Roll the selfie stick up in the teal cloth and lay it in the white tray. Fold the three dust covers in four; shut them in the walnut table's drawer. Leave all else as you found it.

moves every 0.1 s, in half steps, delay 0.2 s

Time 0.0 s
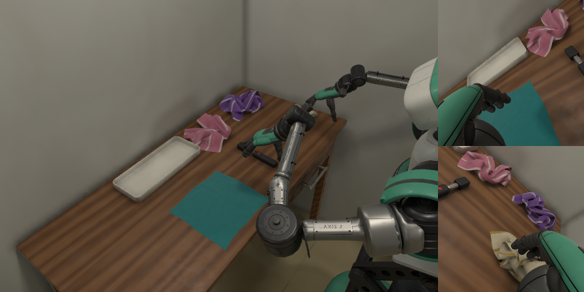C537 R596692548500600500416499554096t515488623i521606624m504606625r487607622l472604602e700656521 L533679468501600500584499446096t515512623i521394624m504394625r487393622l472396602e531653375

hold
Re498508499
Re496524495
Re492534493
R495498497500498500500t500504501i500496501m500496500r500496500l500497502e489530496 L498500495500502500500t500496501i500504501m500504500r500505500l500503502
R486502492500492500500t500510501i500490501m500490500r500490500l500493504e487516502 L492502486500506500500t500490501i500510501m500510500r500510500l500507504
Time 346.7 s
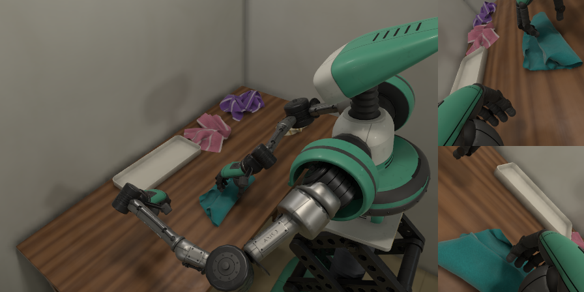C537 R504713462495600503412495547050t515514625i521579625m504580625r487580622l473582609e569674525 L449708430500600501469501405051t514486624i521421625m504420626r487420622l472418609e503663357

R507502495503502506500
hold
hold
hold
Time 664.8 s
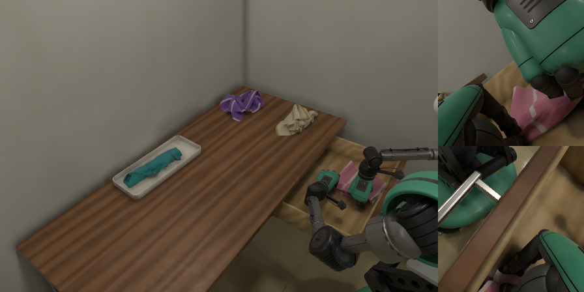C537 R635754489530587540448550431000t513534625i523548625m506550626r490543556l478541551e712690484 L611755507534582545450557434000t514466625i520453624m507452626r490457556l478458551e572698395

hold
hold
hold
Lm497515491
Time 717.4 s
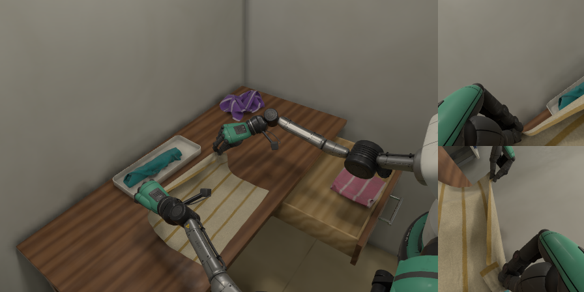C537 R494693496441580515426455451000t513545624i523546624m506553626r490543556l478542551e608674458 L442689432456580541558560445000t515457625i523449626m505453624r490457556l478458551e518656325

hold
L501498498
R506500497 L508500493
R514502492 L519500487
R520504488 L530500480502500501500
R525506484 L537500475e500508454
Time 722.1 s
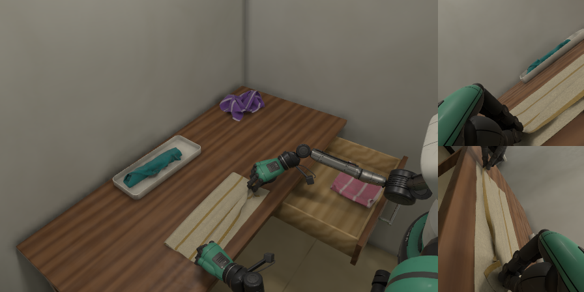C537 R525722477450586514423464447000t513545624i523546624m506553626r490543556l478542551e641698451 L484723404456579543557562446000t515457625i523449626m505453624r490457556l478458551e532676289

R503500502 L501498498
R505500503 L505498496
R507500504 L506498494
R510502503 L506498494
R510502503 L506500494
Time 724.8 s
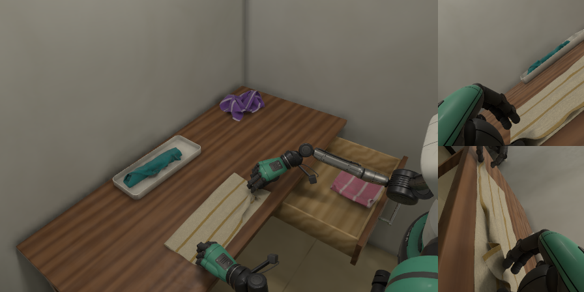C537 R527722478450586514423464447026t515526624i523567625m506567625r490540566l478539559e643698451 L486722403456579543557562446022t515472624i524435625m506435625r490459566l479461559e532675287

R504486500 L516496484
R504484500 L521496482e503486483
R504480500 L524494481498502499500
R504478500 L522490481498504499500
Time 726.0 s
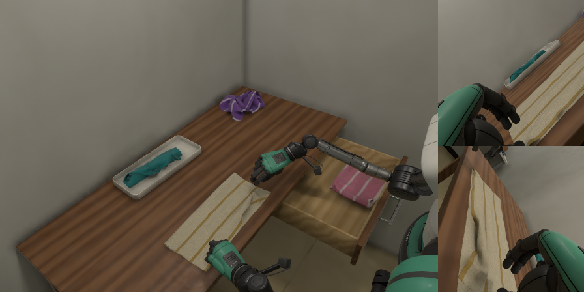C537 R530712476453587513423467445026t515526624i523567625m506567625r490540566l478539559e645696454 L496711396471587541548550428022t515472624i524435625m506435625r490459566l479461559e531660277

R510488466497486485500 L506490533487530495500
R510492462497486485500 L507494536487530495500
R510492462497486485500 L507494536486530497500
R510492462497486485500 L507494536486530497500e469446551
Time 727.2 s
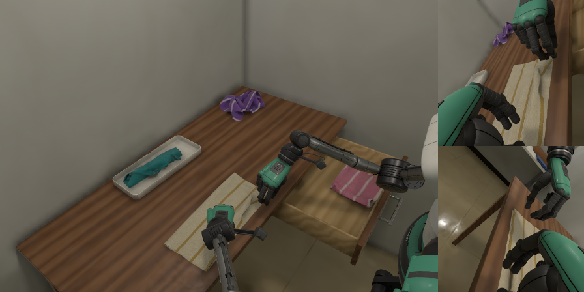C537 R535708447483598500434488425026t515526624i523567625m506567625r490540566l478539559e633692457 L501706418501598520490520402022t515472624i524435625m506435625r490459566l479461559e516642308

R490504444501492487500 L510512556488530505500
R490502444501492489500 L509514558488530505500
R492502449501492489500 L509514558488528505500
R494502458500492491500 L509514558488528505500
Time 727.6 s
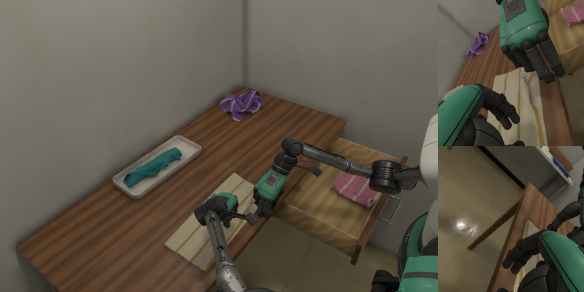C537 R533709437492600500438495422026t515526624i523567625m506567625r490540566l478539559e627691455 L503707428502599511471511405022t515472624i524435625m506435625r490459566l479461559e515645322

R495502468499494493500 L508510551491524504500
R497502477500496496500 L507510541494518503500
R499500486 L502506524496512503500
R499498493501500498500 L500502512498506503500
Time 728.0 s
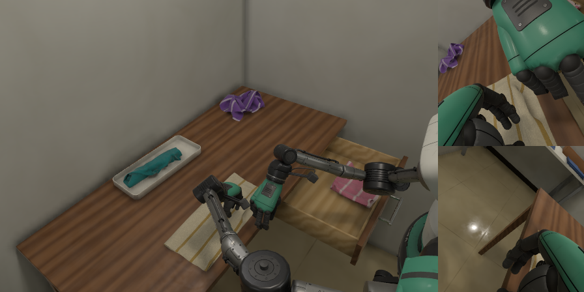C537 R532710427499600500443500418026t515526624i523567625m506567625r490540566l478539559e621691452 L505711440501600502450502414022t515472624i524435625m506435625r490459566l479461559e522649346

L501498503499502502500
L500498500
hold
hold
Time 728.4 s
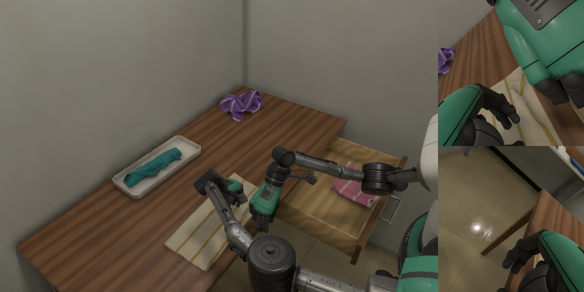C537 R532710426500600501443501418026t515526624i523567625m506567625r490540566l478539559e620690452 L506711443500600500446500416022t515472624i524435625m506435625r490459566l479461559e523649350

hold
B504500500
B511501500
B519501499
B525501499
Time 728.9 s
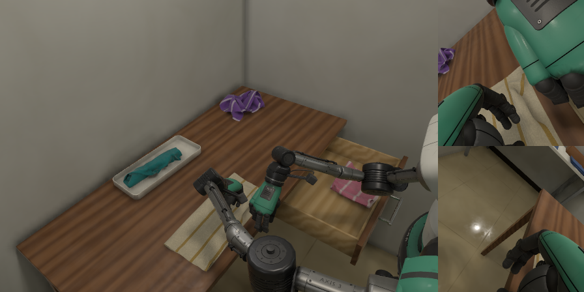C537 R531710426500600501443501418026t515526624i523567625m506567625r490540566l478539559e619690453 L505711443500600500446500416022t515472624i524435625m506435625r490459566l479461559e523649350

B529501499
B532502499
B533502499
B531502499
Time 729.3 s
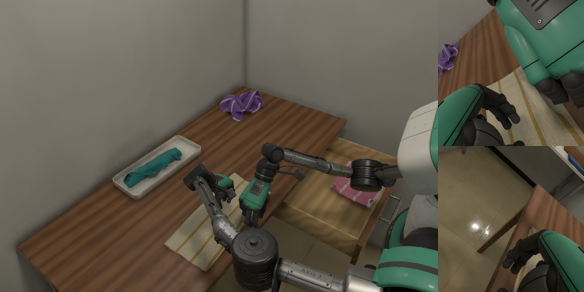C537 R521710432500600501443501418026t515526624i523567625m506567625r490540566l478539559e608690460 L495711450500600500446500416022t515472624i524435625m506435625r490459566l479461559e511649357

B528501499
B523501499
B517501499
R504498497 B509501500
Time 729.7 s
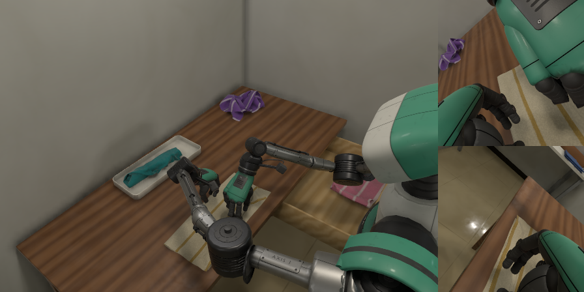C537 R511710439500600501443501418026t515526624i523567625m506567625r490540566l478539559e600690465 L485711456500600500445500416022t515472624i524435625m506435625r490459566l479461559e502649362

hold
hold
hold
hold
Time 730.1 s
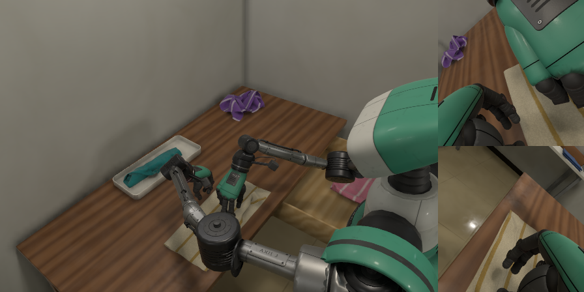C537 R507710441500600501442501418026t515526624i523567625m506567625r490540566l478539559e596690467 L481711458500600500445500416022t515472624i524435625m506435625r490459566l479461559e498649365

hold
hold
hold
hold
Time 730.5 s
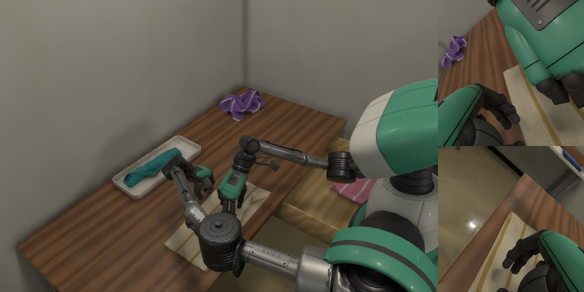C537 R507710441500600501442501418026t515526624i523567625m506567625r490540566l478539559e596690467 L481711458500600500445500416022t515472624i524435625m506435625r490459566l479461559e498649365

R500504500t500495500i500506500m500505500 L500504500t500505500i500494500m500494500
R500508500t500491500i500510500m500510500 L500510500t500511500i500489500m500489500
R500514500 L503514499i500490500m500489500
R499518502t500495500m500505500 L503518499500502500500i500494500
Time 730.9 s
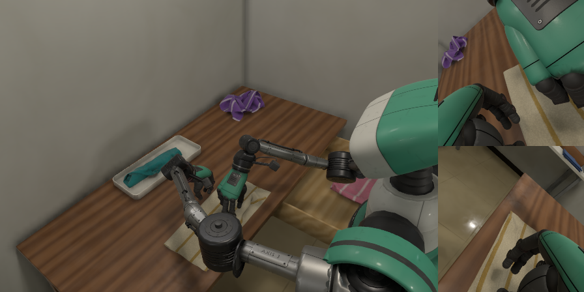C537 R507710441500600501442501418028t515525624i523568625m506568625r490540566l478539559e596690467 L481712458500600500445500416024t515473624i524434625m506434625r490459566l479461559e499649365

R499520502 L503522499m500498500
R500520500 L502522501
R500522500 L500522500
R499522502 L503524499
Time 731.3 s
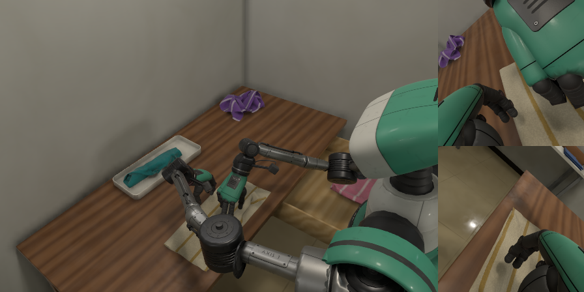C537 R507715441500600501442501418045t515517624i523577625m506577625r490540566l478539559e597692466 L482716458500600500445500417045t515483624i524424625m506423625r490459566l479461559e500652366

R499522502 L503522499500502500500
R500520500 L503520499
R500516500 L503518499
R499512502 L500516500
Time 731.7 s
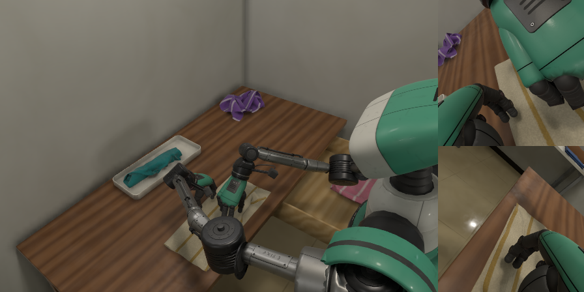C537 R507719442500600501442501418045t515517624i523577625m506577625r490540566l478539559e598692466 L482721458500600500444500417045t515483624i524424625m506423625r490459566l479461559e500654367

L500508500
R500502500 L500504500
hold
hold
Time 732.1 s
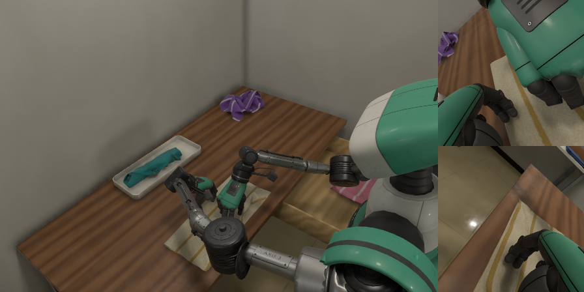C537 R507722442500600501442501418045t515517624i523577625m506577625r490540566l478539559e598693465 L482724458500600500444500417045t515483624i524424625m506423625r490459566l479461559e502656368

hold
R500502500
R500504500 L501502498
R501506498 L501506498
R501506498 L500506500
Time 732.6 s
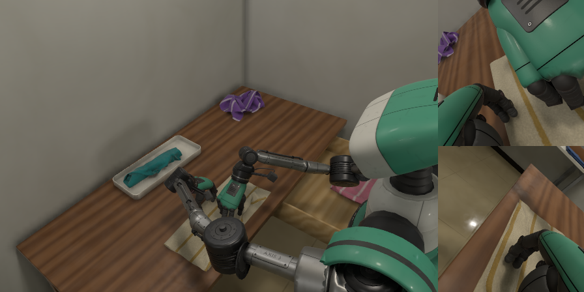C537 R506722442500600501442501418045t515517624i523577625m506577625r490540566l478539559e598693465 L482724458500600500444500417045t515483624i524424625m506423625r490459566l479461559e502656368

R502506501 L500506500
R502506501 L502506501
R500506500 L500506500
R500508500 L500506500
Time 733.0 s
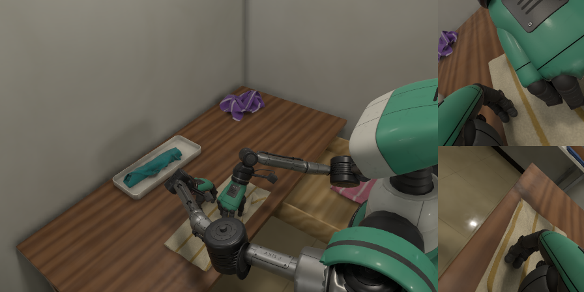C537 R507724442500600501442501418045t515517624i523577625m506577625r490540566l478539559e598693465 L482726458500600500444500417045t515483624i524424625m506423625r490459566l479461559e502657368

R500508500498498499500
Rm500500501 Lt501500500
R500506500i501501501 L500508500i500499500m500499500
hold
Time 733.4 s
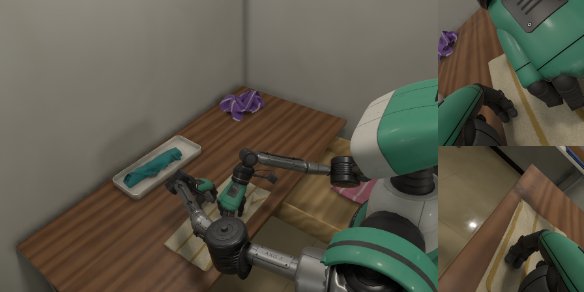C537 R507724442500600500443499418045t515517624i523576625m506577625r490540566l478539559e598693465 L482726458500600500444500417045t514483624i523424625m506424625r490459566l479461559e502657369

hold
L498506499i501498501
Rm500501501
Lm500499501
Rm500502501
Rt500505500i500495500m500495500 Lt500495500i500505500m500505500
R502508501 L500508500
Rt500505500i500494500m500494500 Lt500495500i500506500m500505500
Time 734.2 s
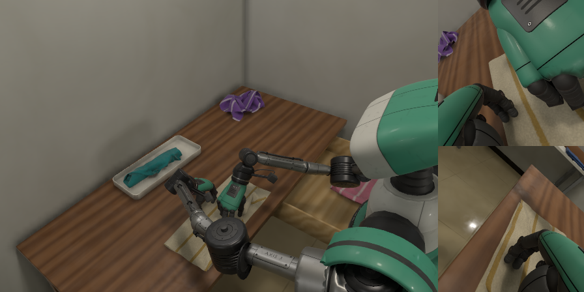C537 R506724441500600499443499418045t515517624i524576626m506576626r490540566l478539559e598694465 L482726458500600500444500417045t515483624i524424626m506423625r490459566l479461559e502657369

Rt500505500i500494500m500495500 Lt500496500i500506500m500505500
Rt500505500i500494500m500495500 Lt500496500i500506500m500505500
Rt500505500i500494500m500494500 Lt500496500i500506500m500505500
Rt500505500i500494500m500494500 Lt500496500i500506500m500505500
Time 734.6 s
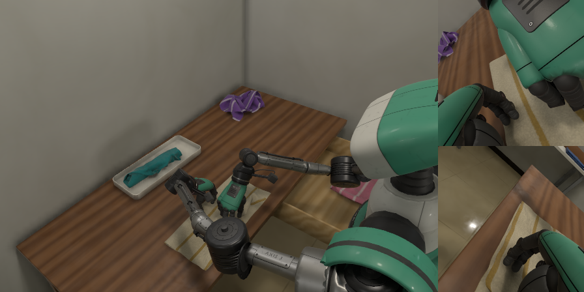C537 R507724441500600499443499418035t515521625i524571626m506570626r490540566l478539559e598694465 L482726458500600500444501417036t515479624i524429626m506429625r490459566l479461559e502657369

Rt500506500i500494500m500494500 Lt500495500i499507500m500505500
Rt500506500i500494500m500494500 Lt500495500i499507500m500505500
Rt500506500i500493500m500494500 Lt500495500i500507500m500505500
Rt500506500i500493500m500494500 Lt500495500i500507499m500505500
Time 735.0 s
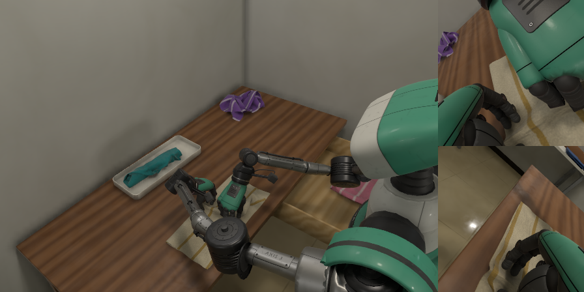C537 R507724441500600499443499418023t515526625i524565626m506563626r490540566l478539559e598694465 L482726458501600501444501417026t515475624i524434626m506435625r490459566l479461559e502657369

Rt501507499i500493499m500494499 L497508496t500495500i500508499m500506500
Rt501507499i500493499m500494499 Lt500495500i500507500m500506500
Rt500507500i500494500m500494500 Lt500494500i500506500m500506500
Rt500502500 Lt500494500i500507500m500506500
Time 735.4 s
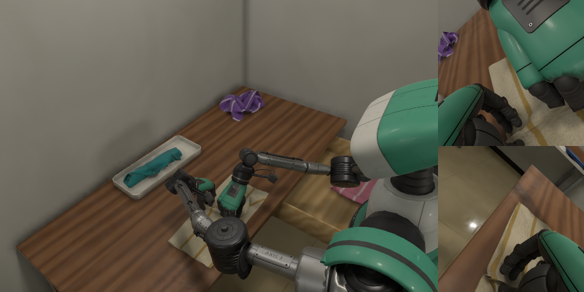C537 R507724441500600500443500418010t515531625i524556626m506557626r490540566l478539559e598693465 L483726458501600500444501417013t515470625i524442626m506441626r490459566l479461559e502657369

Ri499494499m500494499 Lt500494500i500507499m500506500
Rt500506499i499497499m500497499 Lt500494500i499506499m500506500
Rt501517495i498493497m499494496r500500499l501500499 Lt500496499m500503499
Rt503528490i497490495m498489493r500500497l501500497 L497510498t501485495i497508497m499508496r500500499l500500499
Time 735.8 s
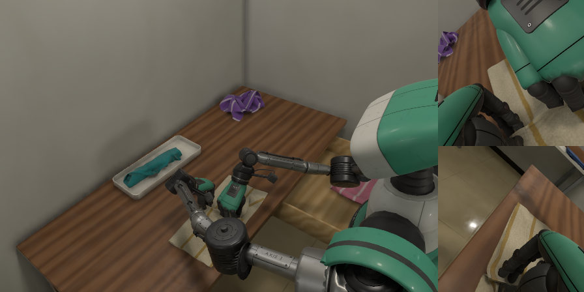C537 R506724441500600500443500418005t515532626i524551626m507553626r490540566l478539559e598693465 L482726458500600500444501417002t515465625i525448626m507448626r490459566l479461559e502657368

Rt504534486i496487494m498486492 Lt502474490i496513495m498513493r500500497l500500497
Rr500500497l501500497 L498508499t503467485i494517492m498516491l501500497
Rr500500497l500500498 Lr500500497
Rm498486493l500500498 Li493515493r500500497l501499498
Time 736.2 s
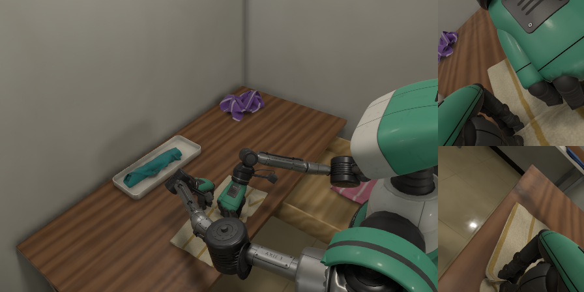C537 R507724441500600500443500418000t514535625i524547625m506550624r490540564l479539557e598693465 L482726458500600500444500417000t515464625i525450626m507450626r490459565l478461558e502657368

Rr500500497l500500498 Ll501499498
Ri496488494l500501498 Lr500500497l500500498
Rt505533485r500501497l500501498 L499508502l500500498
R500510500i497487494l500501498 Lr500499497l500500498
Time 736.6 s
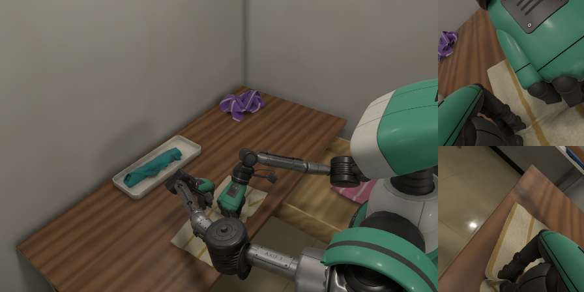C537 R506724441500600500443500418000t514535625i524547625m507550625r490540560l479539555e598693465 L482726458500600500444500417000t514463625i527452625m506451626r490459561l479460555e502657368

Rt506533486i500486494r500501498l500501498 Ll500499498
Lr500499498l500499498
Rr499501499l500501499 Lr500499498
Ri496488494 Ll500499499
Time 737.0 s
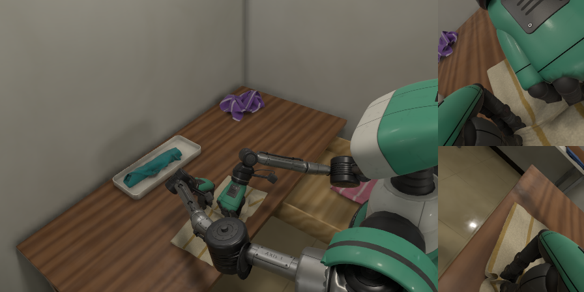C537 R506724441500600500443500418000t513535625i522547625m507550625r490541557l478541552e598693465 L482726458500600500444500417000t514463625i527452625m506451626r490459558l479460553e502657369

Rm497486492r500501499 Lr499499499
R502508501r500501499 Lr499499499
hold
R500510500 L499508502
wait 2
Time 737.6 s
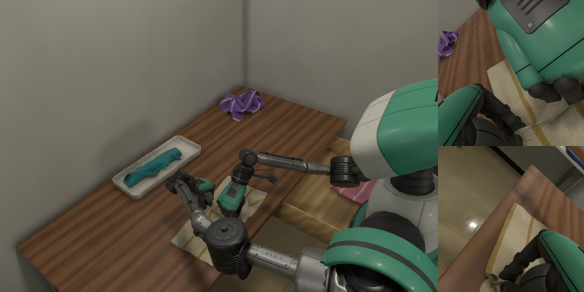C537 R506724441500600500443500418000t513535625i522547624m508550625r490543556l478542551e598693465 L482726458500600500444500417000t514463625i527452625m506451626r490457556l478458551e502657369

hold
hold
R500508500
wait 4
R500504500 L500502500
R500500500 L500496500500502500500
R500492500 L497488501
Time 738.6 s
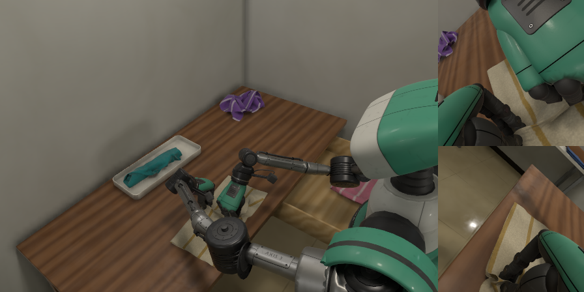C537 R506724441500600500443500418000t513535625i522547624m508550625r490543556l478542551e598693465 L483726458500600500444500417000t514463625i527452625m506451626r490457556l478458551e502657369

R502482501 L500480500
R502476501 L501474498
R501474498 L501474498
R498474499 L500474500i493512494
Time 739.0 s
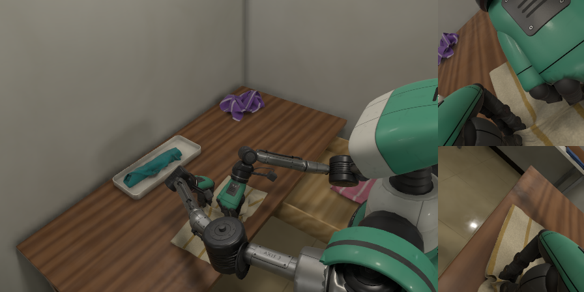C537 R506721441500600500443500418000t513535625i522547624m508550625r490543556l478542551e598693465 L482723459500600500443500418000t514463625i526453625m506450626r490457556l478458551e501656368

R500476500 L500476500
R500476500 L500476500
R500476500 L500476500t505469486i495514494
R500480500 L500480500
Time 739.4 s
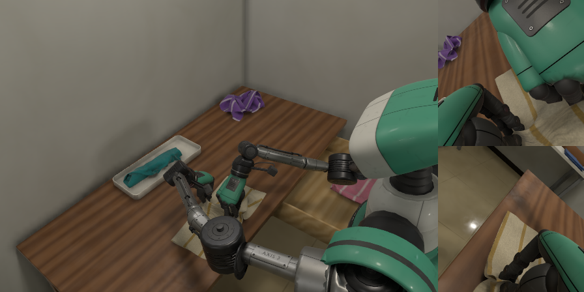C537 R506716441500600500443500418000t513535625i522547624m508550625r490543556l478542551e596692466 L482717458500600500443500418000t513463625i524452625m505451626r490457556l478458551e500653366

R500484500 L501484498i496515493
R500490500501502498500 L501490498
Li498516493
L500498500
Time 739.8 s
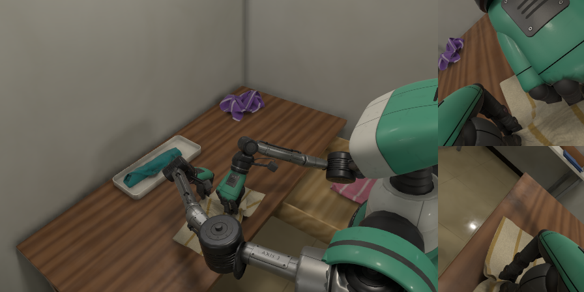C537 R506712441500600500443500418000t513535625i522547624m508550625r490543556l478542551e595690467 L482713458500600500443500418000t513462625i522451625m505450626r490457556l478458551e499651366

hold
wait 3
R501490498 L503492499
R501480498 L503482499
R503470499 L502468497
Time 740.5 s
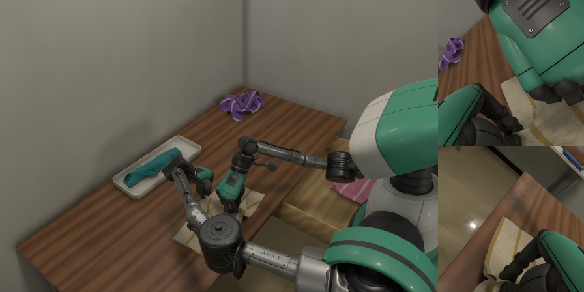C537 R506711441501600500443501418000t513535625i522547624m508550625r490543556l478542551e595690467 L482713458500600500443500418000t513463625i522451625m505450626r490457556l478458551e499651365

R504462497 L504460497e492476491
R504456497 L504458497e492472491
R505456496 L505458496
R504456497 L505456496
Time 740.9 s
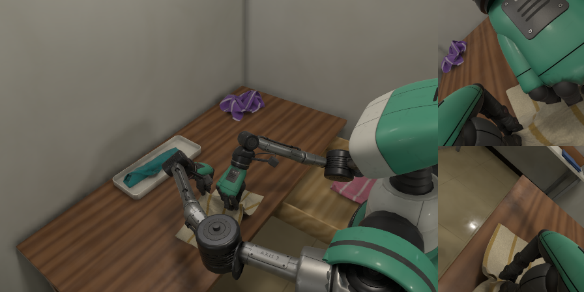C537 R507706441501600500443501418000t513535625i522547624m508550625r490543556l478542551e594689468 L483707458500600500443500418000t513463625i522451625m505450626r490457556l478458551e498648364

R504456497 L504454497
R504456497 L504454497
R505456496 L504454497
R505456496 L505456496
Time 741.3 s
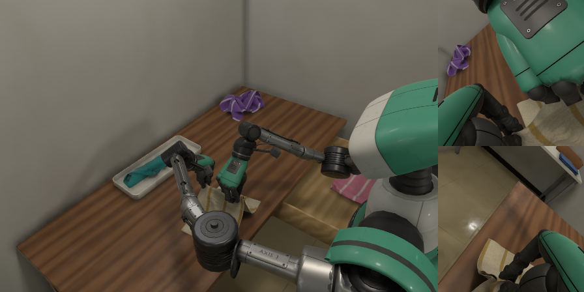C537 R508696441501600500443501418000t513535625i522547624m508550625r490543556l478542551e591686469 L483697458500600500443500418000t513463625i522451625m505450626r490457556l478458551e496643362

R504456497 L505456496
R504456497 L504456497
R504456497 L504456497e500474500
R505456498e490474513 L504456497
